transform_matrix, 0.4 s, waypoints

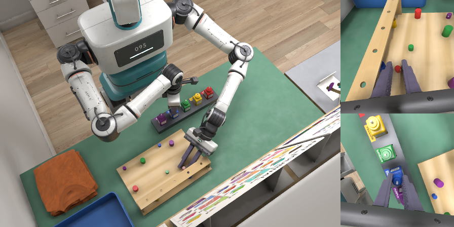R 307 45 90, -1 0 -100, 88 -48 -1, 23. L 540 -49 27, 23 -70 -67, -95 -30 -1, 23. Base. Camera 836 -251 1178, -42 22 -88, 51 86 -3
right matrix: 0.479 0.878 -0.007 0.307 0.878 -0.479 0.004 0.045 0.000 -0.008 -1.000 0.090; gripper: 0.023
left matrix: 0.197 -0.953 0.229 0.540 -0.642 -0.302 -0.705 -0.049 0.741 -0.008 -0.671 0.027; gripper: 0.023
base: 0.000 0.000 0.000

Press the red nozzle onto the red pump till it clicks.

right matrix: 0.975 0.222 -0.008 0.306 0.222 -0.975 -0.001 0.045 -0.008 -0.001 -1.000 0.090; gripper: 0.000
left matrix: 0.197 -0.953 0.229 0.540 -0.642 -0.302 -0.705 -0.049 0.741 -0.009 -0.672 0.027
